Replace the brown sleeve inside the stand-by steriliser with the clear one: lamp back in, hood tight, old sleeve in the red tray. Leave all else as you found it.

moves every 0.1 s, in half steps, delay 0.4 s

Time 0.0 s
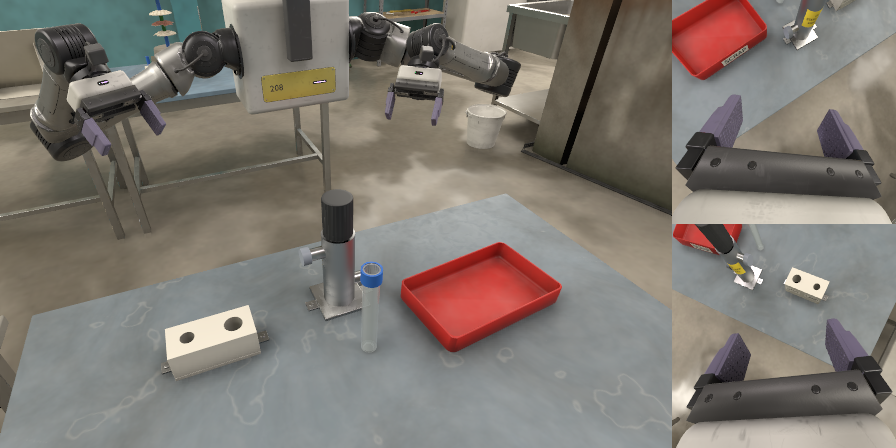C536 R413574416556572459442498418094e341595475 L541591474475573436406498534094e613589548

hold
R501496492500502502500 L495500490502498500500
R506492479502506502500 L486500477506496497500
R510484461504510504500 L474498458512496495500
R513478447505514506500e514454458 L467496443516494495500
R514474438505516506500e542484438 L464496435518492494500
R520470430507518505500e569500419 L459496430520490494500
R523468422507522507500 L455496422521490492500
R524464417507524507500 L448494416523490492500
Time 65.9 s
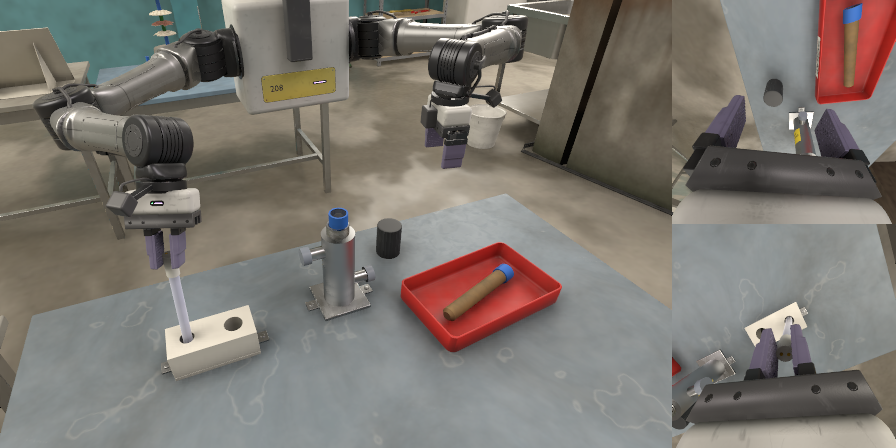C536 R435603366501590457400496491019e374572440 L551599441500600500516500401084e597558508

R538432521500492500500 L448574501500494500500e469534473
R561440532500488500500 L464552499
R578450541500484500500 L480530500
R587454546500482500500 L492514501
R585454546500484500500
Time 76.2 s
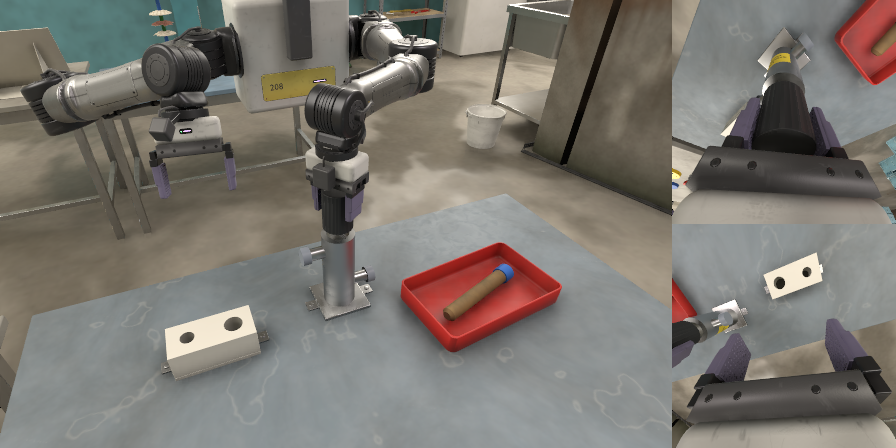C536 R444587392507594467402500479093e370566441 L499604403500600500583500444056e539561475

L500502500500586500500
L500502500500604500500
L500502500500608500500
L500502500500608500500e498498498
L500502500500608500500
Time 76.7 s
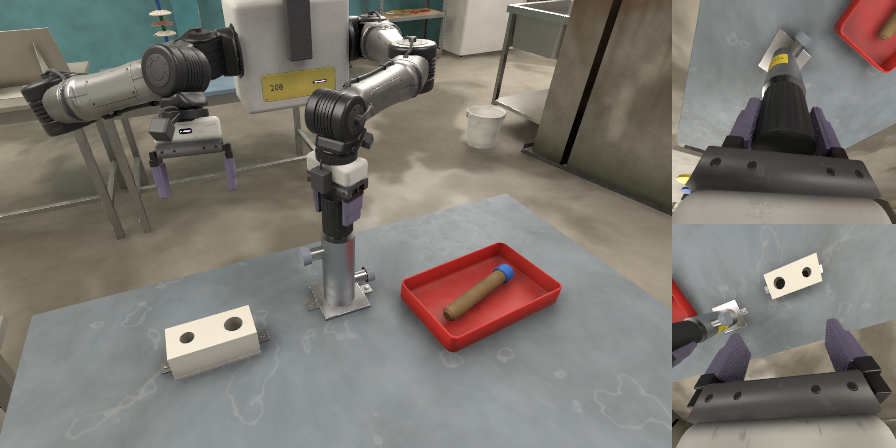C536 R444587392507594467402500479093e370567441 L499606403500600500567500426056e539562475

L500502500500608500500
L500502500500608500500
L500502500500608500500e498498500
L500502500500608500500
L500502500500608500500
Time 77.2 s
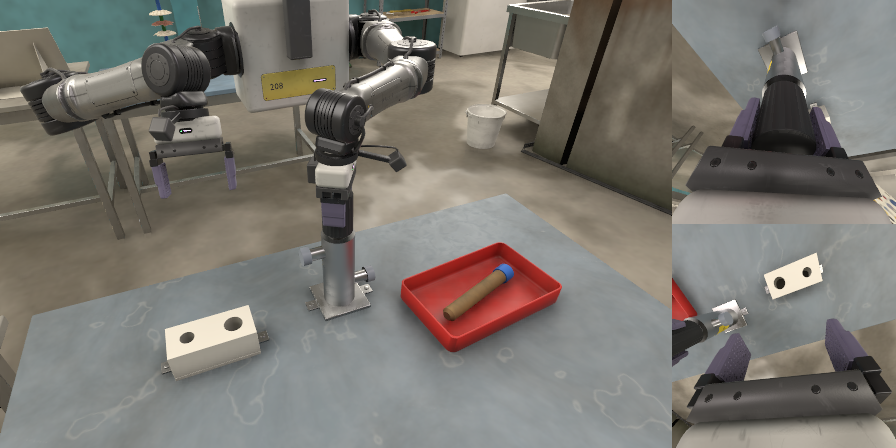C536 R444587392507594467402500479093e370566441 L499606403500600500471500404056e539562475

L500502500500610500500
L500502500502610500500e494498499
L500502500502600500500
L500502500502562500500
L500500500500522500500
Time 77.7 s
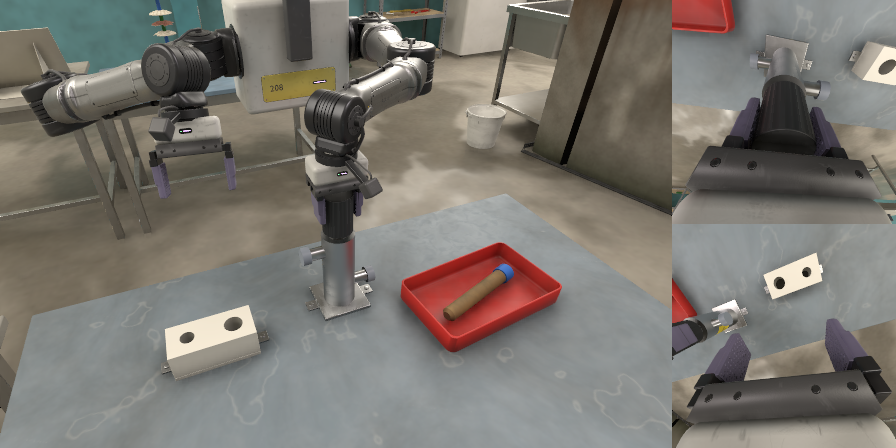C536 R444587392507594467402500479093e370567441 L499606403500600500403500475056e539563475

hold
hold
L500502500502500500510
L500502500502500500508
hold
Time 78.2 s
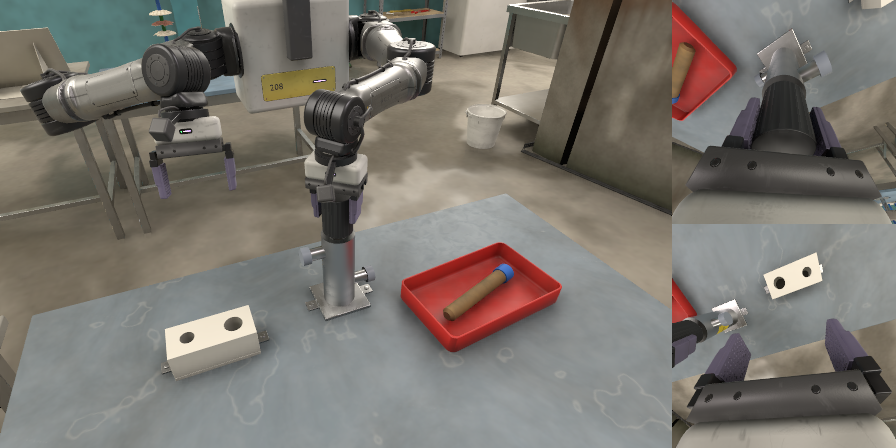C536 R444587392507594467402500479093e370566441 L499607403500600500406500533056e538563475

hold
hold
L498498500500500500500
L500498500500492500500
L500500500500454500500
L500500500500414500500
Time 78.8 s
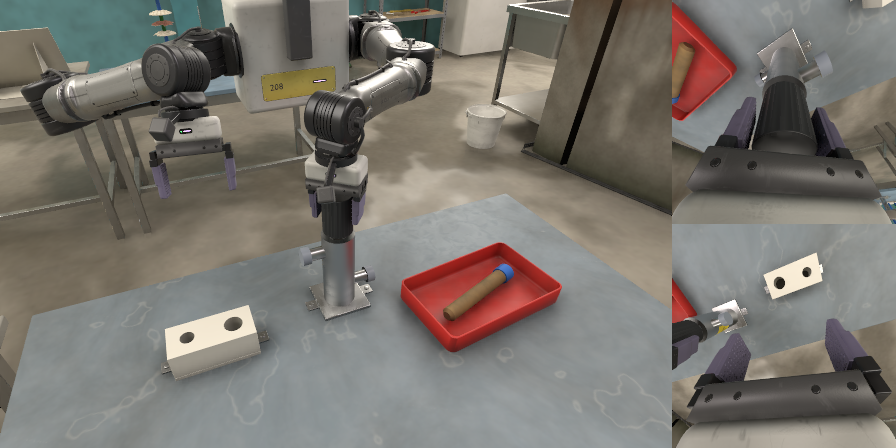C536 R444587392507594467402500479093e370566441 L499607403500600501406500533064e538563474

L500500500500396500500e502494502
L500500500500394500500
L500498500500394498500
L500500500500392498500
L500502500500392500500e500496498
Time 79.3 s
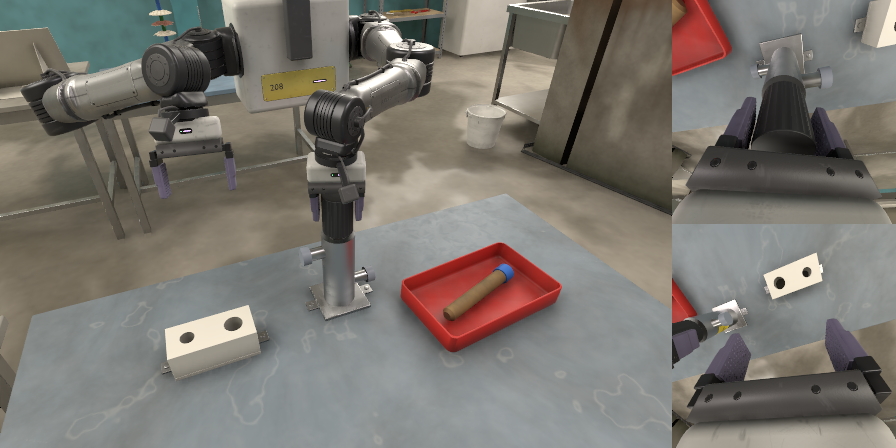C536 R444587392507594467402500479093e370566441 L499607403500600501401500490064e538563474

L500500500500392500500
L500498500500392500500
L500500500500392500500
L500502500500392500500e500496498
L500500500500394500500
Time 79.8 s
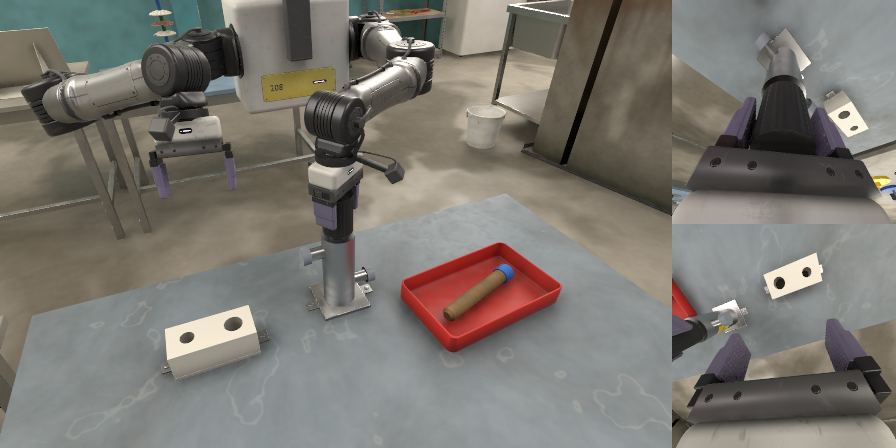C536 R444587392507594467402500479093e370567441 L499607403500600501457500410064e538562475

L500498500500394498500
L500500500500392500500
L500500500500392500500e500496502
Re500498500 L502500502500392500500
L502498500500392500500
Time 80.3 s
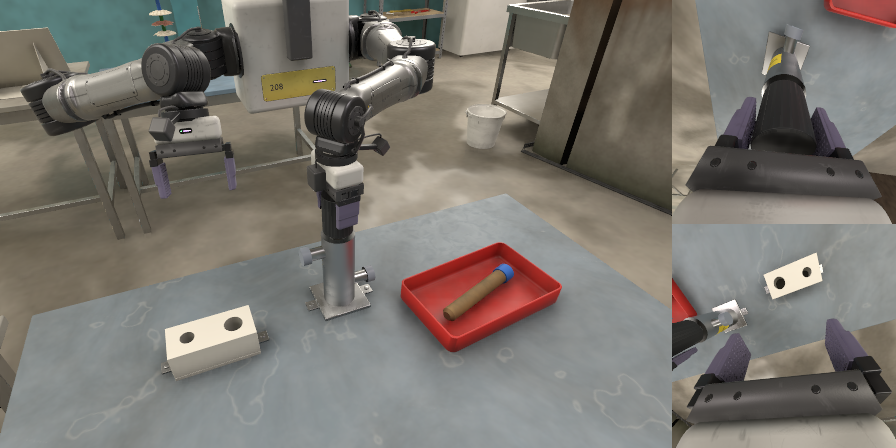C536 R444587392507594467402500479093e370566441 L499606403500600500555500416064e539562475

L500498498500392500500
L498502500500392500500
L500500502500394500500
L502500500500394500500
L502500500500392500500e500494500
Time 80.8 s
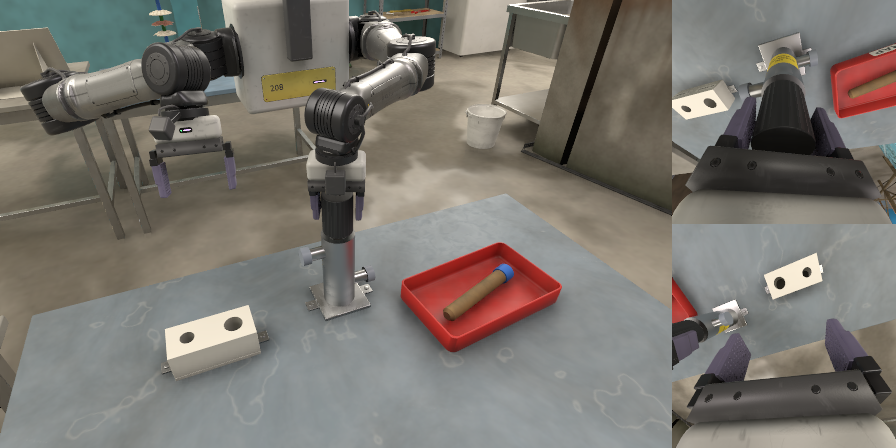C536 R444587392507594467402500479093e370566441 L499606403500600500600500504064e539561475

L500500500500392500500
L500500500500392498500
L498500500500392500500
L498500500500392500500e498496500
L500500500500394500500
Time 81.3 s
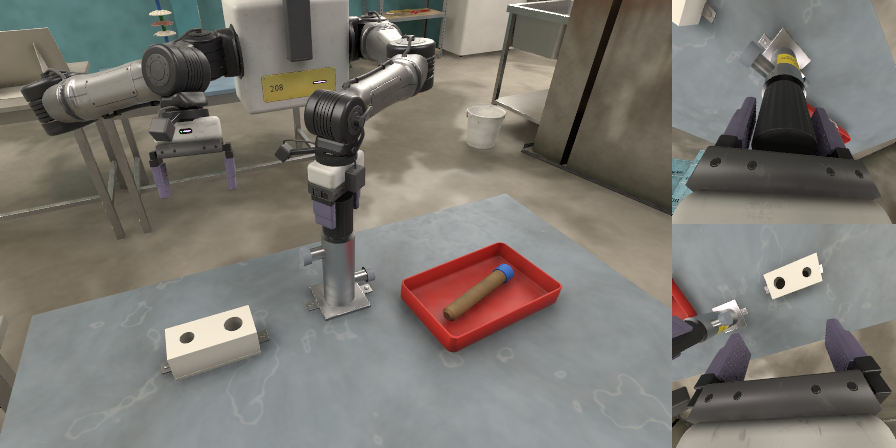C536 R444587392507594467402500479093e370566441 L499606403501600500549500587064e539561475

L500500500500402500500
L500500500500438500500
L500500500500478500500
hold
L500500500500500500460
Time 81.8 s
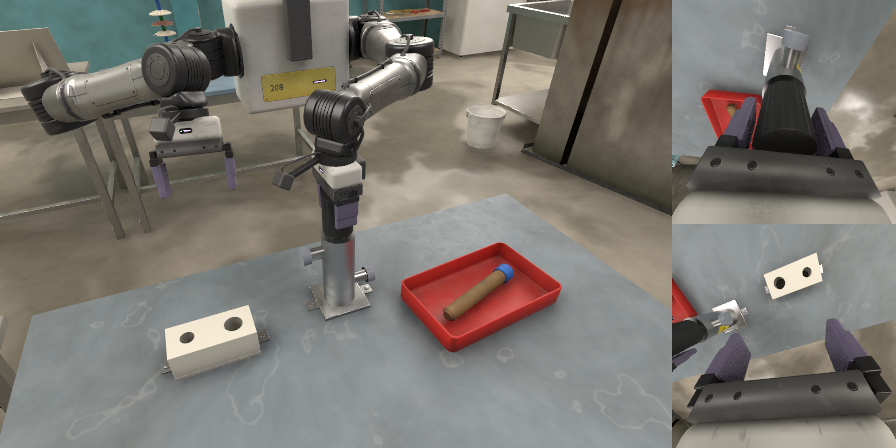C536 R444587392507594467402500479093e370566441 L499606403500600501452500587064e538561475

L500500502500500500460
L500500502500500500460
L500500500500500500460
L500500500500502500490
L500500500500502500490
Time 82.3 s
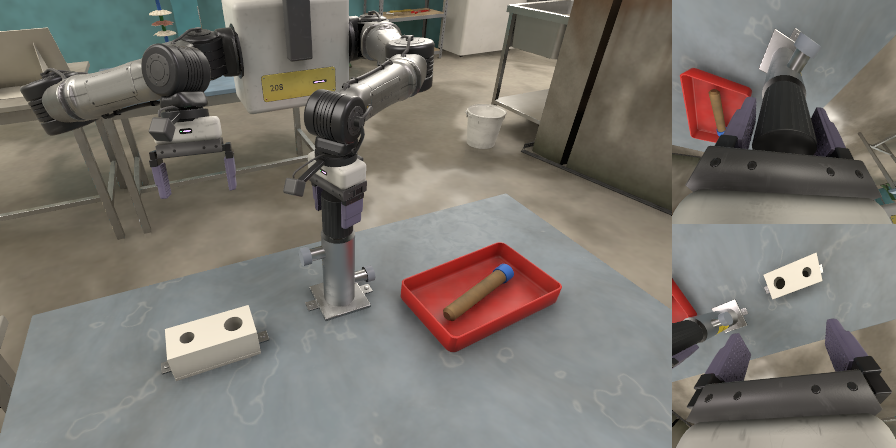C536 R444587392507594467402500479093e370566441 L499606403500600501436500577063e538561475

L500500500500508500490
L500500500500544500500e498496498
L500500500500586500500
L500500500500604500500
L500500500500606500500e500498500
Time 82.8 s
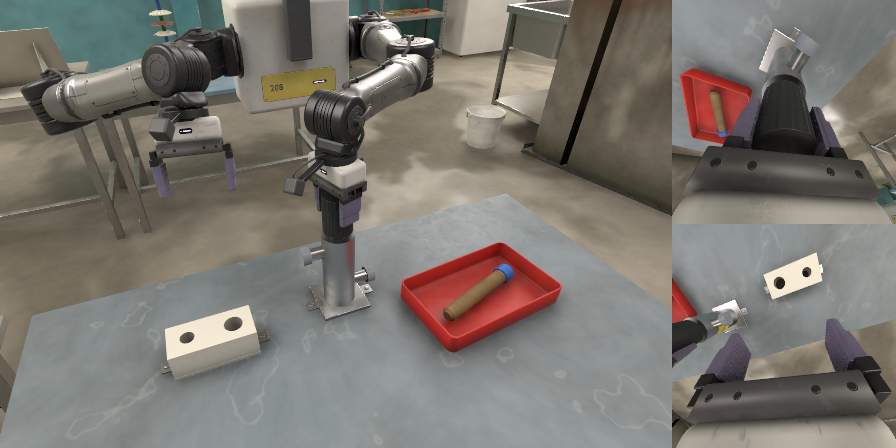C536 R444587392507594467402500479093e370566441 L499607403500600501437500578055e538561475

L500500500500608500500
L500500500500608500500
L500500500500608500500
L500500500500608500500e500498498
L500500500500608500500
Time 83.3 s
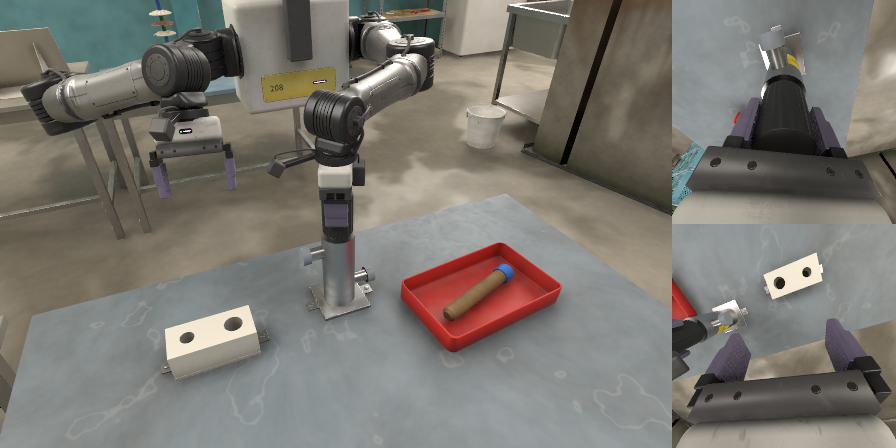C536 R444587392507594467402500479093e370566441 L499607403501600500515500599055e538561475

L500500500500606500500
L500500500500606500500
L500500500502608500500e498498502
L500500500502608500500
L500500500502608500500
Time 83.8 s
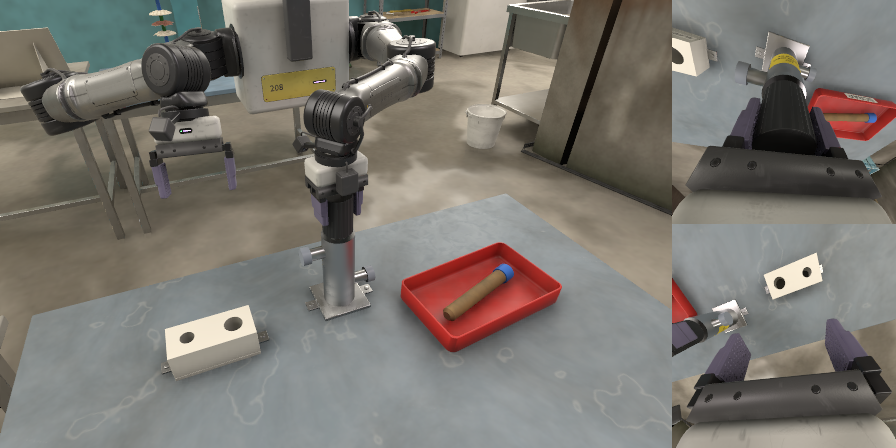C536 R444587392507594467402500479093e370566441 L499607403501600499593500538055e539561475

L500500500502608500500e498502500
L500500500502608500500
L500500500502606500500
L500502500502606500500e496498500
L500502500502608500500
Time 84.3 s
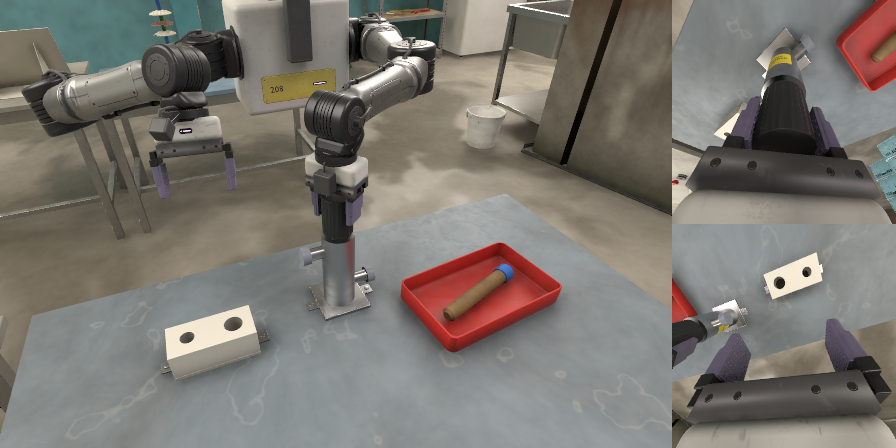C536 R444587392507594467402500479093e370567441 L499607403500600499580499440055e539562475

L500502500502608500500
L500502500502608500500
L500502500502608500500e494498499
L502502500502608500500
L502502500502606500500
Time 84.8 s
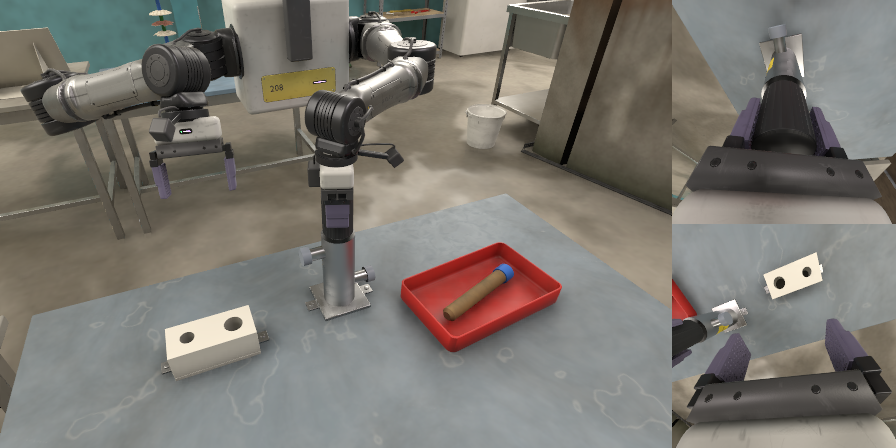C536 R444587392507594467402500479093e370566441 L499607403499600500491500400055e539562475

L502502500502608500500
L500502500502608498500e494498501
L500502500500606498500
L500502500500600500500
L500502500500564498500
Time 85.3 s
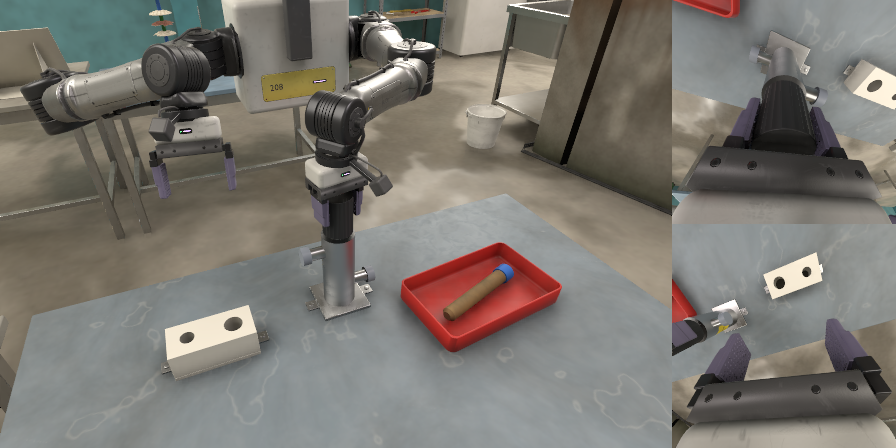C536 R444587392507594467402500479093e370566441 L499607403499600500410500456055e539563475

hold
hold
hold
L500502500500500498510
L500502500500500498509
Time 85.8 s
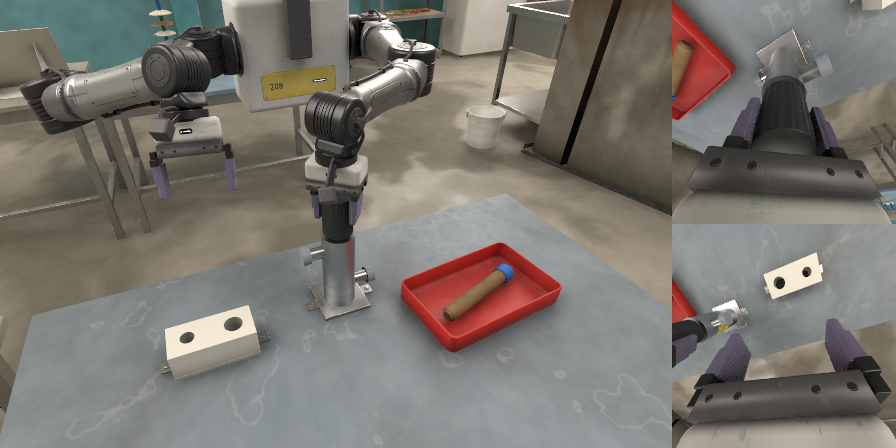C536 R444587392507594467402500479093e370566442 L499607403500600501406500533055e539563475

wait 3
L500498500500500500500
L500498500500476500500
L502500500500432500500
L500500500500402500500
L500500500500394500500
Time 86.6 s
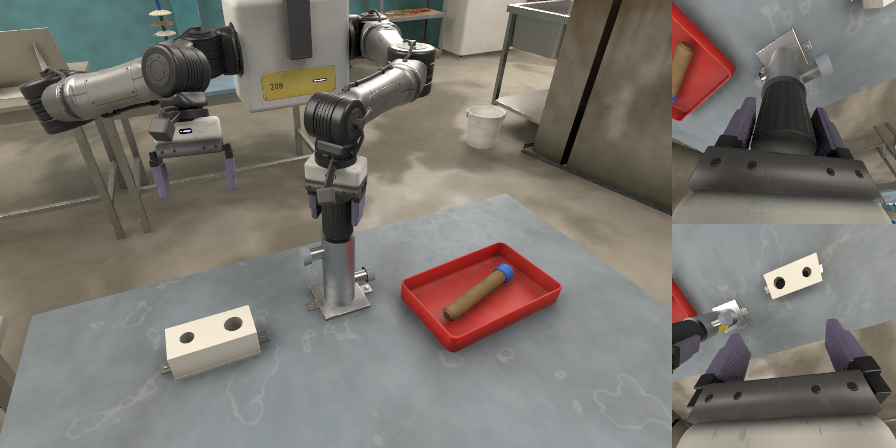C536 R444587392507594467402500479093e370566442 L499608403501600501406500533064e538563474

Re500500500 L500500500500392500500e498494500
L500500500500392500500
L500498500500392500500
L500498500500392500500
L500500500500392498500
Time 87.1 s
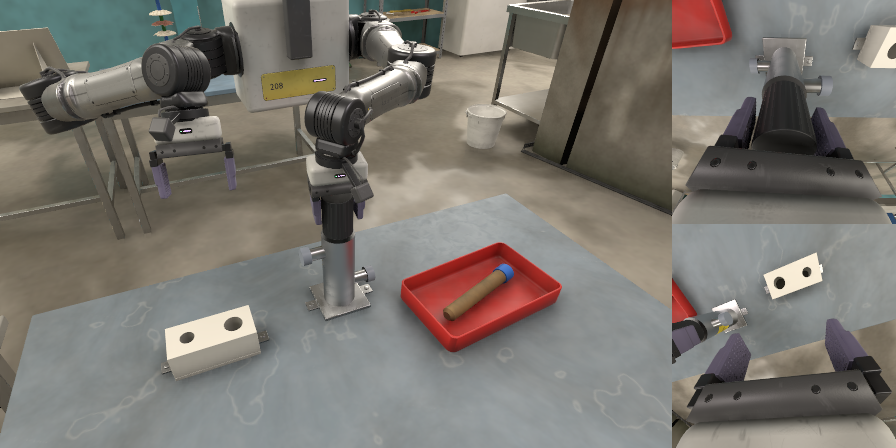C536 R444587392507594467402500479093e370566442 L499607403500600501405500470064e539564475

L500500500500392498500e498498498
L500500500500394500500
L500500498500394500500
Re498502500 L500502500500392500500e500498500
L500500500500392500500
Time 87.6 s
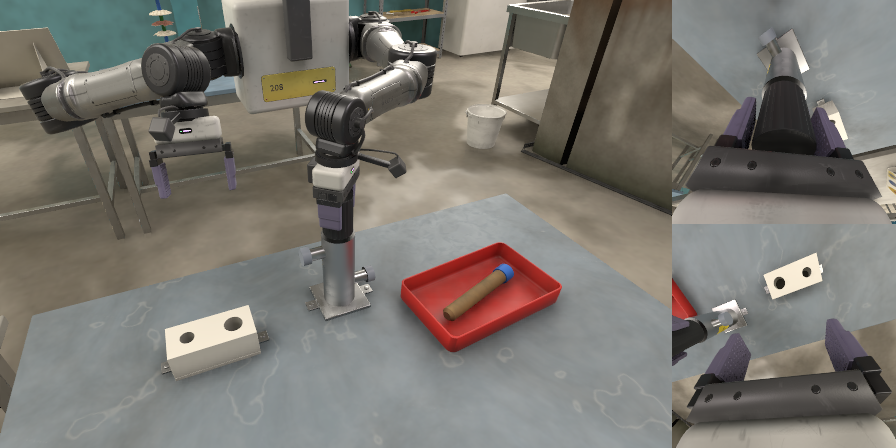C536 R444587392507594467402500479093e370566442 L499607403500600500477500403064e539564475

L502498500500394500500
L500500500500392500500
Re498500500 L500500500500392500500e500496500
L500500500500394500500
L500500500500392500500
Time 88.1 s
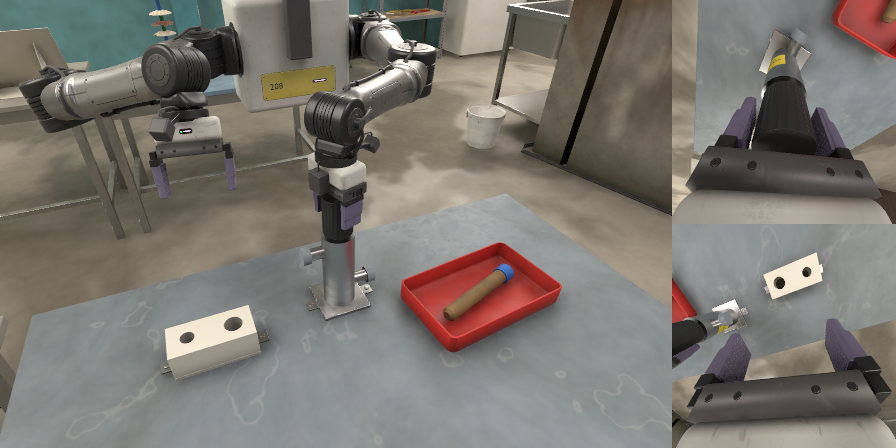C536 R444587392507594467402500479093e370565442 L499607403500600500571500430064e539564475

L500500500500392500500
L500500500500394498500e498496500
Re502508500 L500500500500394498500
L500500500500392500500
L500500502500392500500
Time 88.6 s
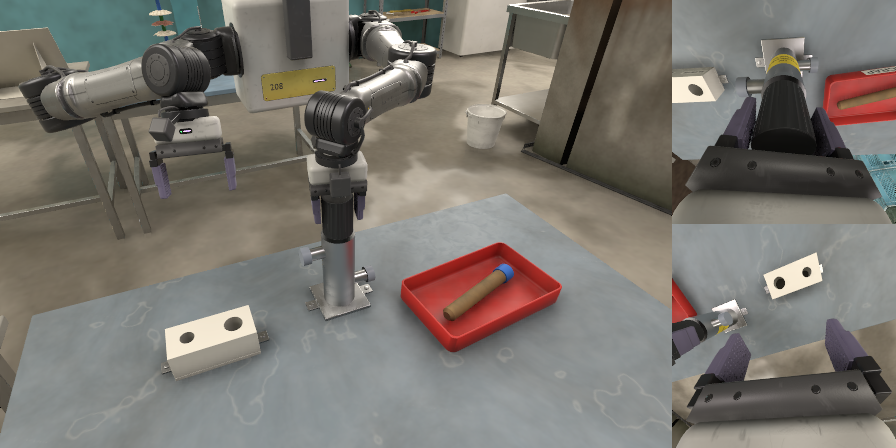C536 R444587392507594467402500479093e370565442 L499607403500600500597500524064e539564475

L500498500500392500500e502498500
L498500500498394500500
L500500500500392498500
Re498500500 L500500500500392500500e498498500
L500500500500418500500
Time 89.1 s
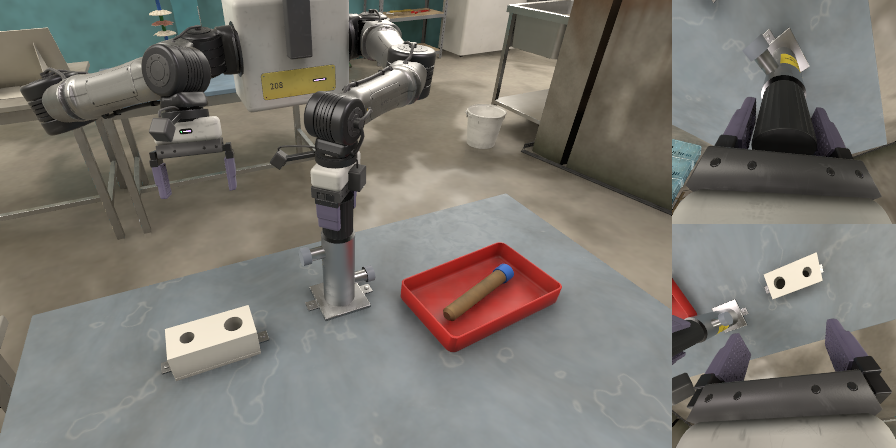C536 R444587392507594467402500479093e370566442 L500607403501600501530499595064e538564474

L500498500500462500500
L500500500500490500500
hold
L500502500500500500460
L500500500500502500460
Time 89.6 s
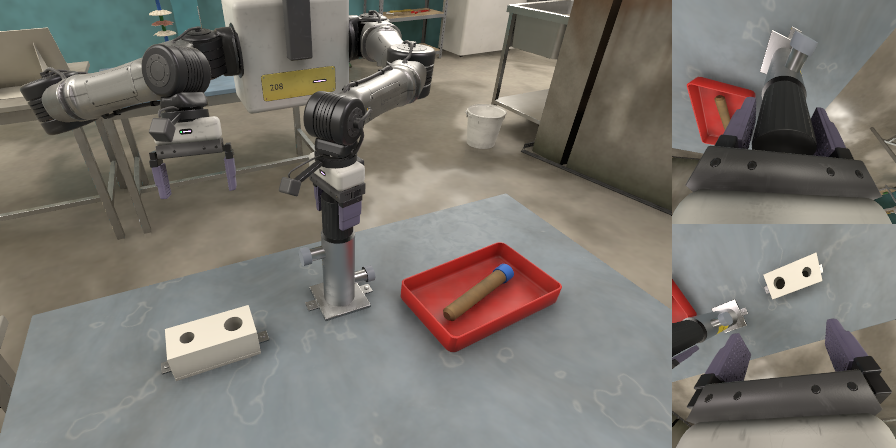C536 R444587392507594467402500479093e370566442 L499607403501600501440500580064e538564474

L500500500500502500460
L500500500500500500460
L500500500500500500490
L500500500500500500490
L500500500500524500490
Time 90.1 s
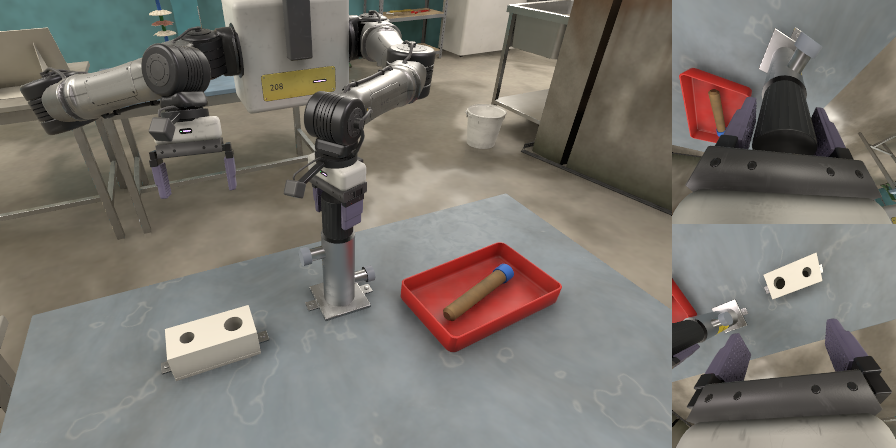C536 R444587392507594467402500479093e370566441 L499607403501600501436500577059e538564474

L500500500500568500500
L500500500500598500500
L500500500500606500500e502496498
L500500500500606500500
L500500500500608502500
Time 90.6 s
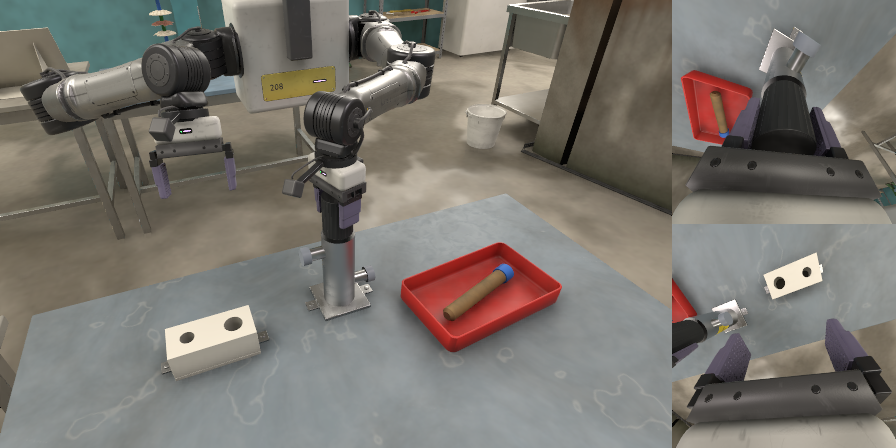C536 R444587392507594467402500479093e370566441 L499607403501600501442500582056e538564474

L500500500500608502500
L500500500500608502500
L500500500502608502500e502494500
L500500500502608502500
L500500500502608500500
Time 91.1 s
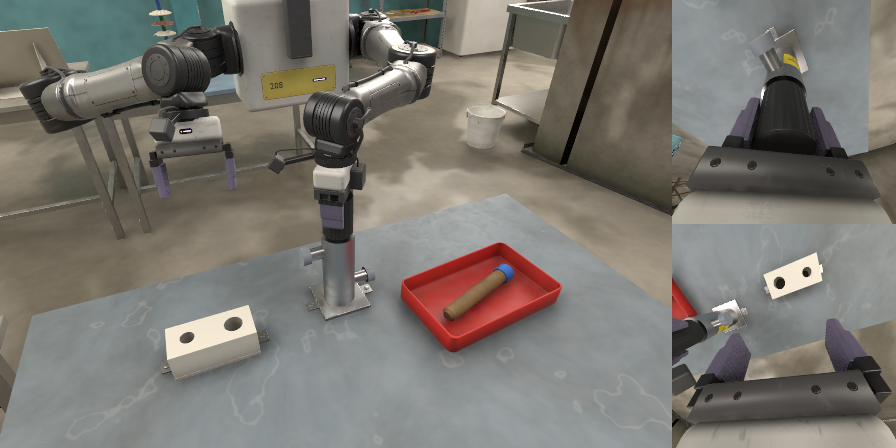C536 R444587392507594467402500479093e370565442 L499607403501600500536500593056e539564475

L500500500502608500500
L500500500502606500500e500496498
L500500500502606500500
L500500500502608500500
L500500500502608500500
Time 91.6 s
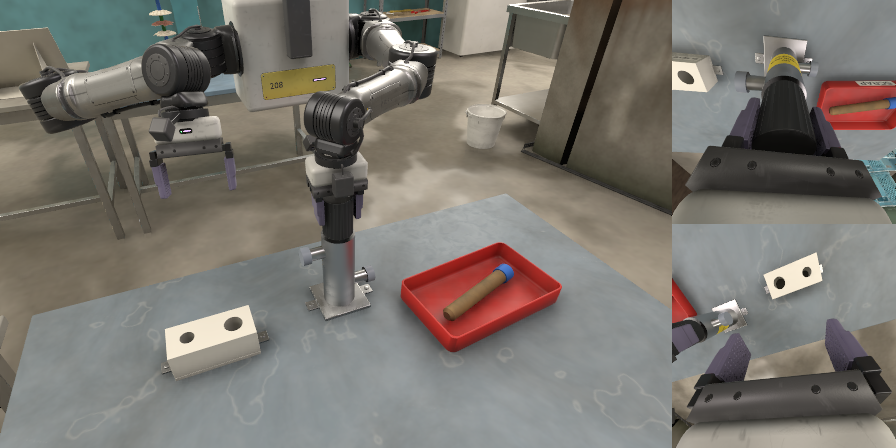C536 R444587392507594467402500479093e370565442 L499607403501600499598500518056e539564475

L500500500502608500500e498496498
L500500500502608500500
L500500500502608500500
L500500500502608500500
L500502500502608498500e496496498
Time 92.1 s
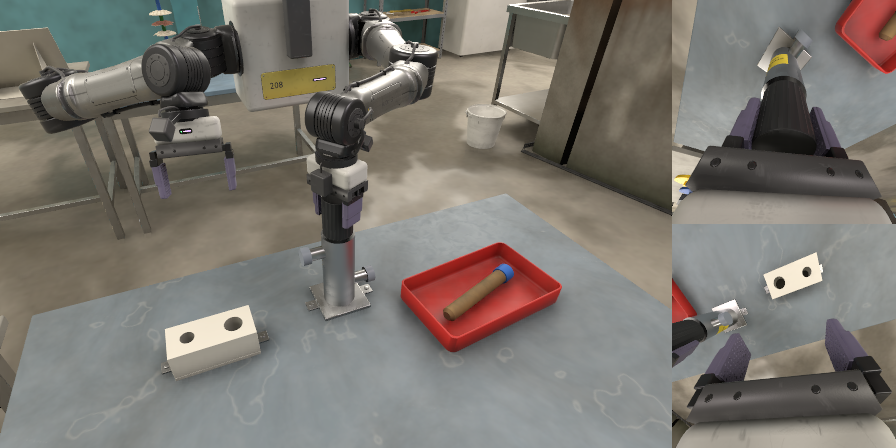C536 R444587392507594467402500479093e370565442 L499608403500600499567500426056e539564475

L500502500502606498500
L500502500502608498500
L500502500502608498500
L502502500500608498500
L500502500500608498500e498496498
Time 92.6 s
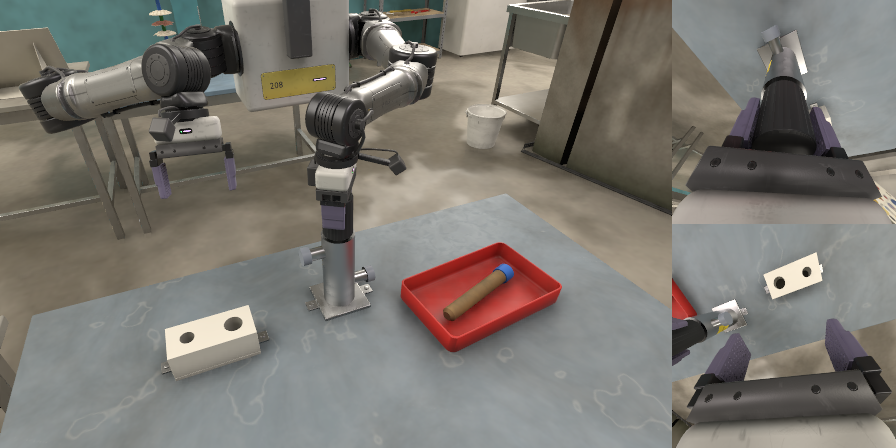C536 R444587392507594467402500479093e370565442 L499608403499600500471500404056e539564475

L500502500500608498500
L500502500500608500500
L500502500500582500500
L500502500500540498500
hold
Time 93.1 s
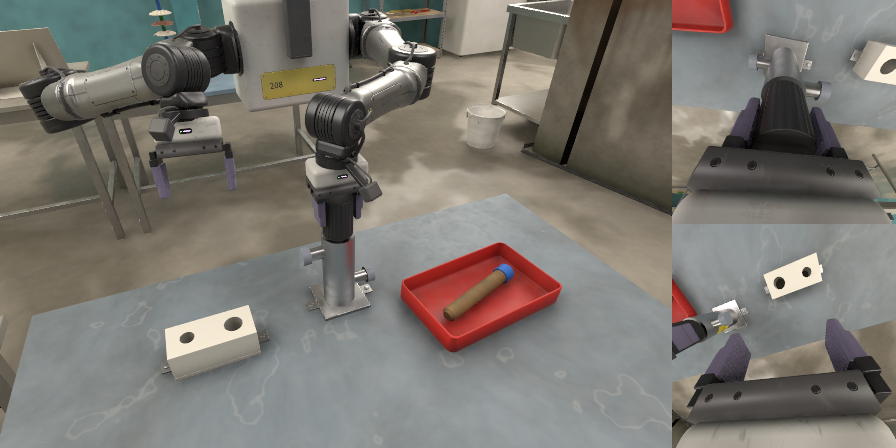C536 R444587392507594467402500479093e370565442 L499608403500600501403500475056e539564475

hold
L500502500500500500510
L500502500500500500508
hold
hold
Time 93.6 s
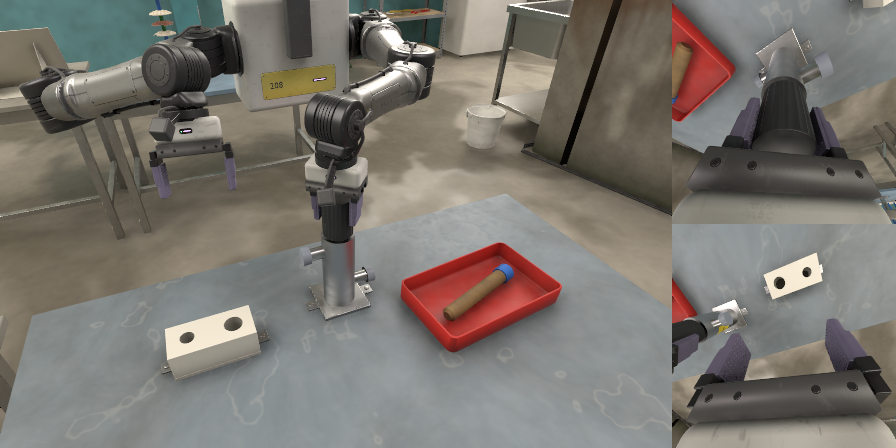C536 R444587392507594467402500479093e370565442 L499608403500600501406500533056e538564474

L500498500500492500500
L500498500500454498500e500494498
L500500500500412498500
L500500500500394500500
L500500500500392500500e502498500
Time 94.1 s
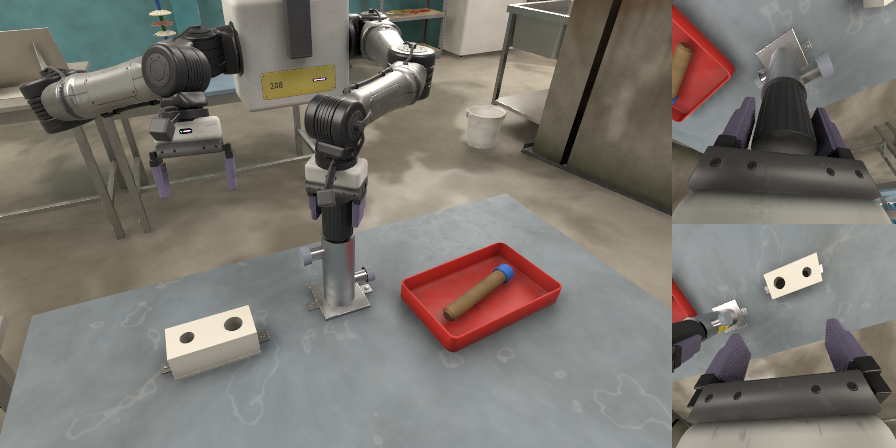C536 R444587392507594467402500479093e370565442 L499608403500600501405500533064e538565474

L500500500500392500500
L500498498500392500500
Re498500500 L500500500500392500500e502498500
L500500500500392498500
L500498500500392498500
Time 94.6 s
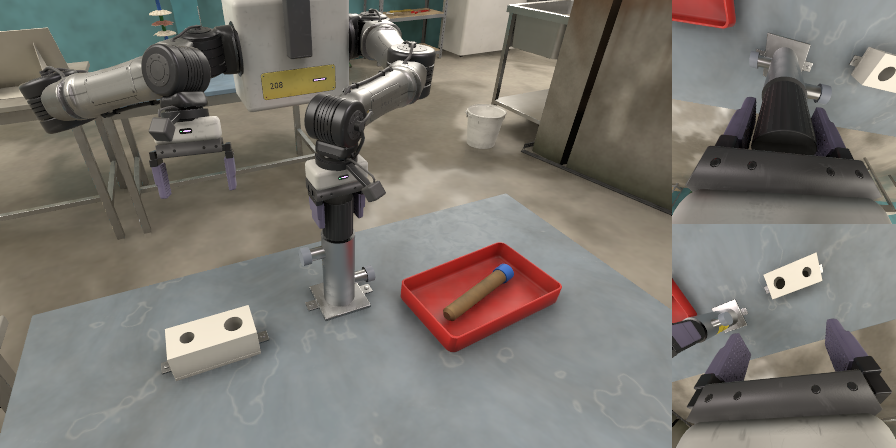C536 R444587392507594467402500479093e370565442 L499608403500600501413501450064e538564474

L500500500500392500500
L500502500500392500500e504498500
L500500500500392500500
L500498500500392500500
L500500500500392500500
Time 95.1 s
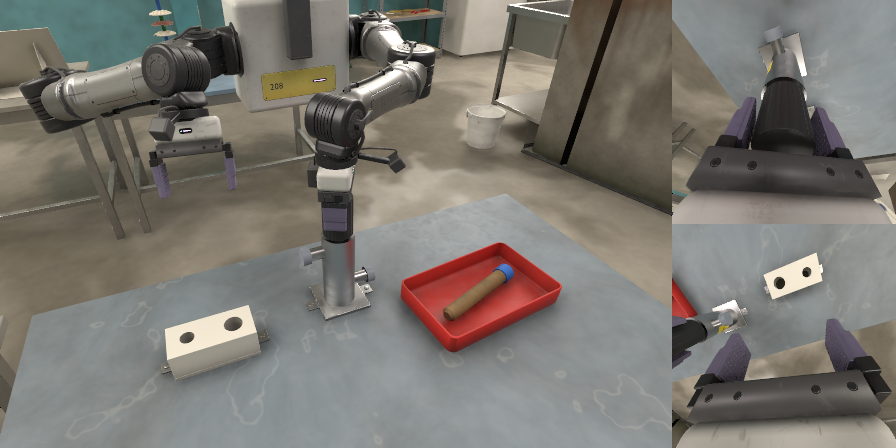C536 R444587392507594467402500479093e370565442 L499608403500600500498500400064e538564475

L500500500500392498500e502498500
L500500500500392498500
L500500500500394500500
L500500500500394500500e502498500
L502500500500392500500
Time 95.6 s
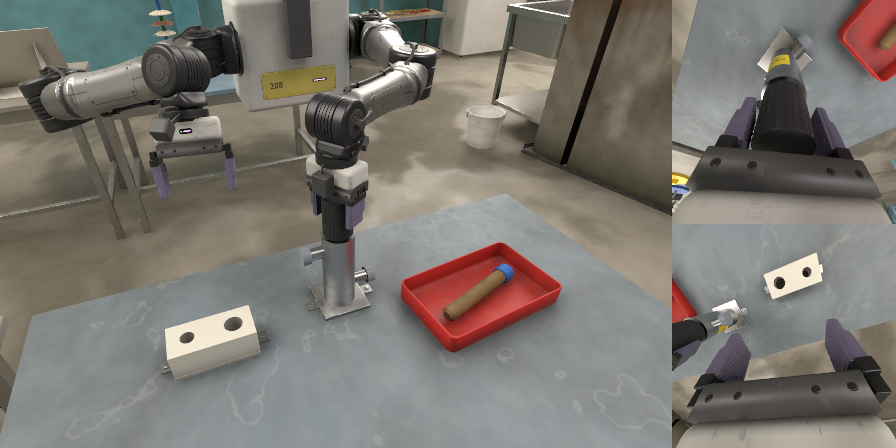C536 R444587392507594467402500479093e370565442 L499608403500600500585500447064e539565475

L502500500500390500500
L500500500500392500500e500500498
L500500500500392500500
L500500500500392498500
L500500500500392498500e498498498
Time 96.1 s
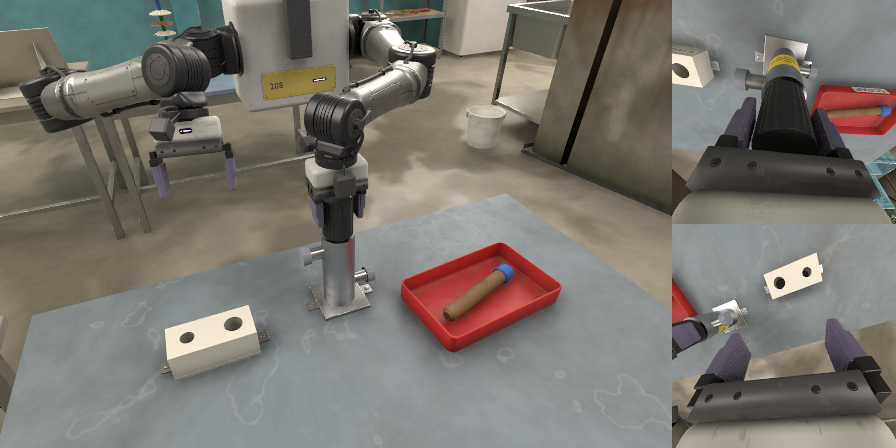C536 R444587392507594467402500479093e370565442 L499608403500600500589500545064e539564475

L498500500500392500500
L500498500500392500500
L500500500500394500500e502500500
L498500500500400500500
L500500500500438498500
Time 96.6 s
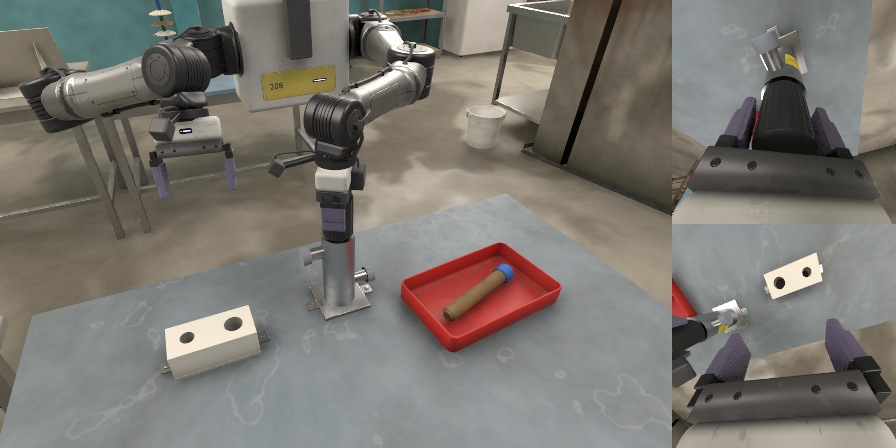C536 R444587392507594467402500479093e370565442 L499608403501600500507499600064e538564474

L500500500500478498500
hold
L500500500500500500460
L500500500500502500460
L500500500500502500460
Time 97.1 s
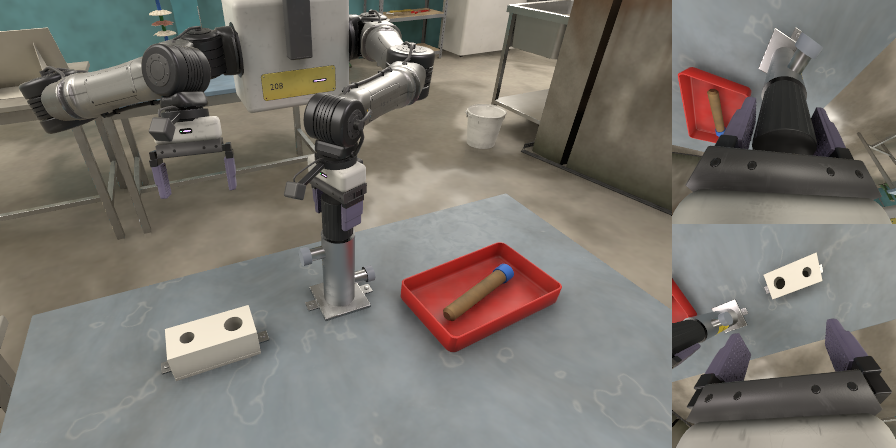C536 R444587392507594467402500479093e370565442 L499608403501600501434500575064e538565474

L500500500500500500460
L500500500500500500490
L500500500500500500490
L500500500500508502490
L500500500500544502500
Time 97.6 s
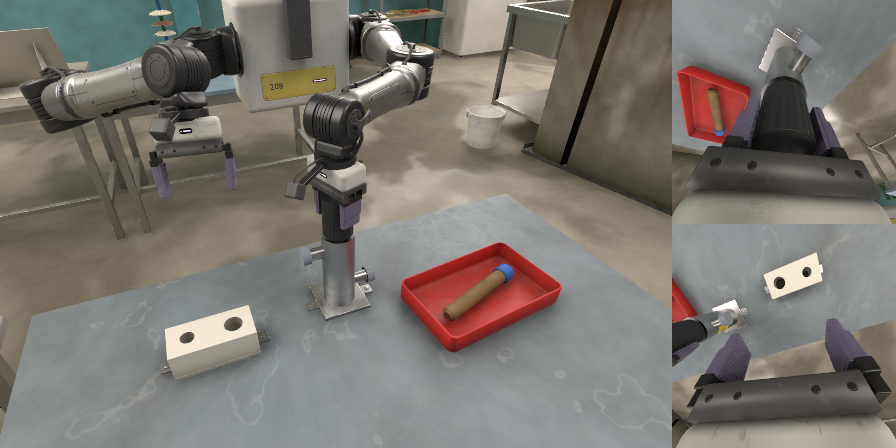C536 R444587392507594467402500479093e370565442 L499608403501600501434500575056e538565474

L500500500500584502500e504496500
L500500500500600502500
L500500500500604502500
L500500500500604502500
Re498500500 L500500500500604502500e502496500
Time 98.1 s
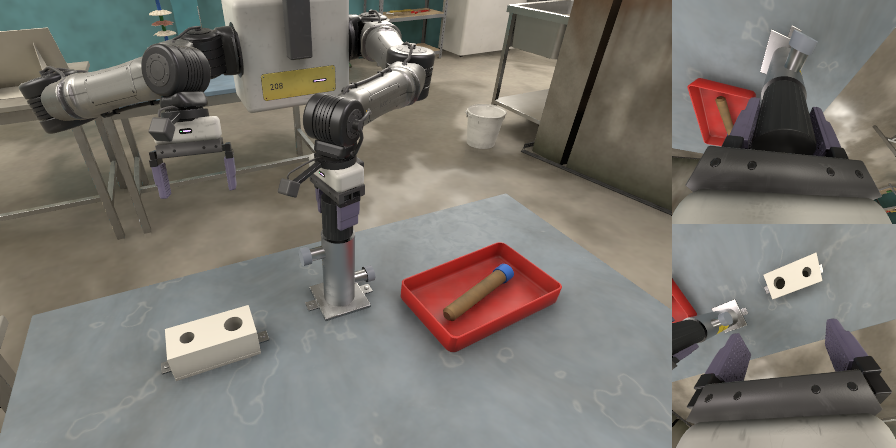C536 R444587392507594467402500479093e370565442 L499608403501600501453500589056e538565474

L500500500502604502500
L500502500502604502500
L500502500502604502500
L500502500502606502500
Re500500498 L500502500502606502500e498496500
